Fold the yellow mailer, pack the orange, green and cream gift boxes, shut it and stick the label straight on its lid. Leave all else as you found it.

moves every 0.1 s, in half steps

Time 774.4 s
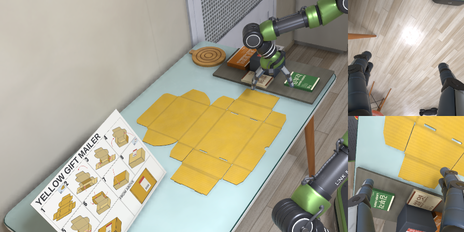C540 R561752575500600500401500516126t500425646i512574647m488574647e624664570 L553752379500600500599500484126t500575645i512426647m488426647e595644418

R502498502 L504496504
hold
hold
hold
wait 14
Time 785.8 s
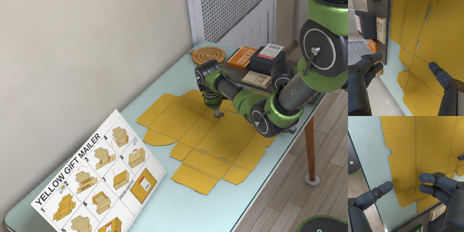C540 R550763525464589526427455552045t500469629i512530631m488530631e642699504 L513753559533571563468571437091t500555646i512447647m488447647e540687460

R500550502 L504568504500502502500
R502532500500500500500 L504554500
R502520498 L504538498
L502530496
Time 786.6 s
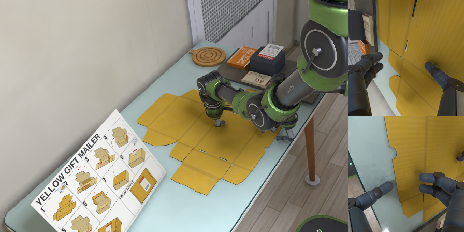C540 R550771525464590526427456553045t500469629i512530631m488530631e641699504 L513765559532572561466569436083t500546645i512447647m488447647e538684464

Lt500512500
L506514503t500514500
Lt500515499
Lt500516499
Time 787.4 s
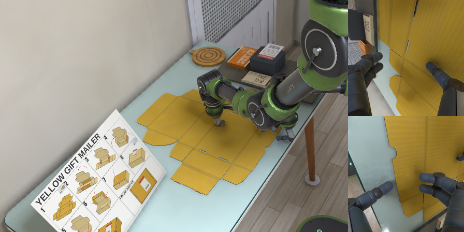C540 R550771526464590526427456553045t500469629i512530631m488530631e641699504 L513764559532572561466569436086t500549646i512447647m488447647e538684464

Lt500520498
R498502502 Lt500521497
Lt500522497
hold
Lt500523496
R496506502 L504518498t500523496
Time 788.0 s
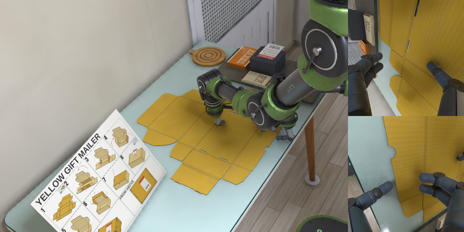C540 R550771526464590526427456553045t500469629i512530631m488530631e640699504 L513764560532572561466569436087t500551646i512447647m488447647e538684464

R494514505 L504518500t500524496
R491518509 Lt500524495
R489518509 L504518498
R487512509 Lt500523495
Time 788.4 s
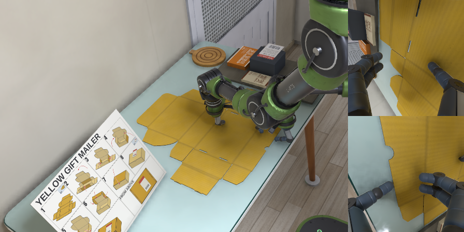C540 R549773527464590526428456553044t500470629i512530631m488530631e639700504 L513763560532572561466569436090t500553646i512447647m488447647e538684464

R489508507 Lt500523495
R489506509t500498501
R491504507t500497502
R491504507505500506500
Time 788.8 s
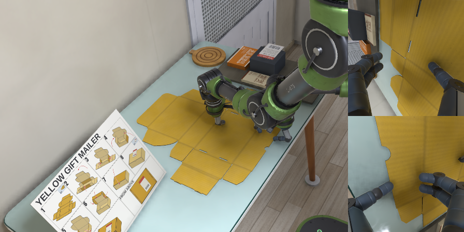C540 R548773528465590525427456553044t500469628i512530631m488530631e637700504 L513763560532572562466570437090t500554646i512447647m488447647e538684464

R494502505509500511500
R496502502514500517500t500498502 Lt500523494
R496502502516500521500
R496502502516500521500t500498503
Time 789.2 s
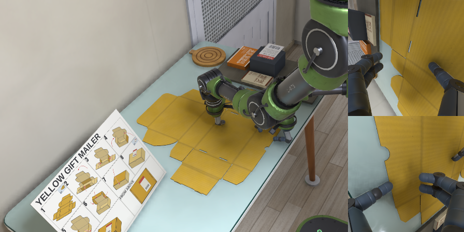C540 R548773528457585531431447550045t500468628i512530631m488530631e641699504 L513763560532572562466570437091t500554645i512447647m488447647e538684464

R496504502514500521500
R496504502512500519500
R496504504512500517500t500498503
R494502505511500515500 Lt500521495
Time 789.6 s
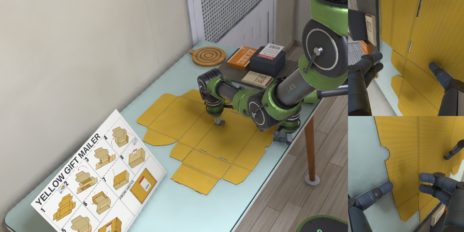C540 R548772527450578536437438546045t500469629i512530631m488530631e647698504 L513763560532572562466570437091t500555645i512447647m488447647e538684464

R492498505509500513500
R492496505509500513500t500498503
R492496505509500513500t500498503
R492496505511500513500
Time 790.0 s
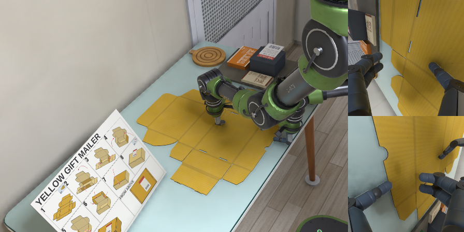C540 R548770527445573540441432543047t500466631i512530631m488530631e651697504 L513763560532572562466570437091t500555645i512447647m488447647e538684464

R492496505511500513500t500500502
R492496505509500513500t500501501
R492496505507500511500t500502500
R491494507507500509500t500503500
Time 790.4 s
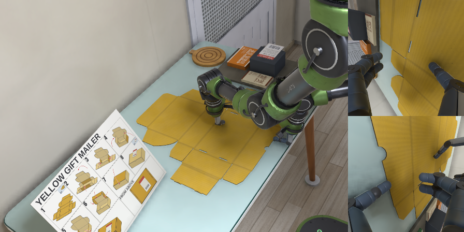C540 R548769527441569543445427541049t500464632i512530631m488530631e654696505 L513763560532572562466570437091t500555645i512447647m488447647e538684464

R491492507507500507500t500504499
R490490505505500508500t500506499 Lt500520496
R490488505505500508500t500507498
R488488505t500508498
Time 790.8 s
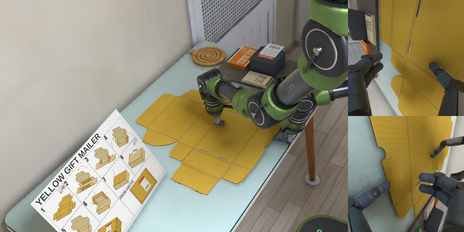C540 R548768528439566544447425539050t500464631i512530631m488530631e655696505 L513763560532572562466570437091t500555645i512447647m488447647e538684464

R489486507t500509497
R487482507503498506500t500509497
R485480508505500506500t500509497
R483476508t500509498 Lt500519496
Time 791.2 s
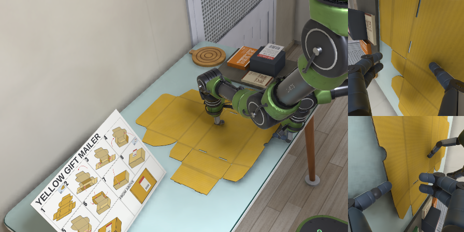C540 R548765528438565545448424538047t500467629i512530631m488530631e656695505 L513763561532572562465570437092t500555645i512447647m488447647e538684464

R481474510502500504500t500509498
R477474512500500502500
R473474517498500500500 Lt500519497
R470474519498500498500t500508499 Lt500518497
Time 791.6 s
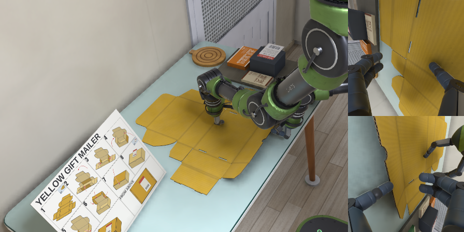C540 R546761529439566544447425539044t500470628i512530631m488530631e655696505 L513763561532572562465570438092t500555645i512447647m488447647e538684464

R468476519t500507500
R466478521500500498500t500505501
R468482519498500498500t500502502
R483482508496500496500t500499503
